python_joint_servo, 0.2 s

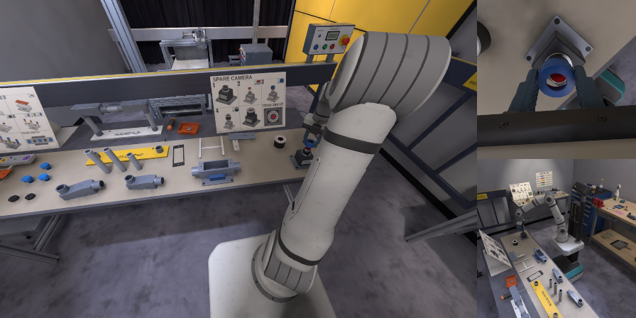R joints 34 17 105 0 57 -167, 465 -269 122, 1 -1 -100, -73 -68 0, 40. Torso joints 348. Base. Head -10 48. Camera 0 137 597, 66 -12 -74, -17 -98 0
arm.servo_j([0.587, 0.293, 1.839, -0.002, 1.000, -2.909])
arm.gripper.move(0.040)
torso.move(0.348)
base.move(0.000, 0.000, 0.000)
head.move(-0.174, 0.838)

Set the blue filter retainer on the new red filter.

arm.servo_j([0.586, 0.288, 1.886, -0.001, 0.959, -2.915])
arm.gripper.move(0.030)
